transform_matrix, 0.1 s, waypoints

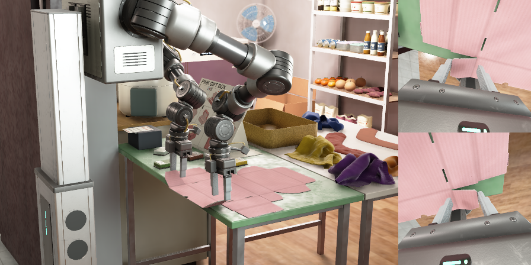R 341 -142 48, 0 -8 -100, 4 -100 8, 59. L 333 140 48, 0 7 -100, 3 -100 -7, 60. Base. Camera -597 -1702 707, 47 85 -24, 88 -48 0
right matrix: 0.999 0.039 0.002 0.341 0.039 -0.996 -0.075 -0.142 -0.001 0.075 -0.997 0.048; gripper: 0.059
left matrix: 1.000 0.031 -0.001 0.333 0.031 -0.997 0.074 0.140 0.002 -0.074 -0.997 0.048; gripper: 0.060
base: 0.000 0.000 0.000

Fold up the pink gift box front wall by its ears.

right matrix: 0.999 0.037 -0.004 0.342 0.037 -0.998 0.046 -0.164 -0.003 -0.047 -0.999 0.042
left matrix: 0.999 0.033 0.004 0.332 0.033 -0.998 -0.050 0.162 0.002 0.050 -0.999 0.042
base: 0.000 0.000 0.001
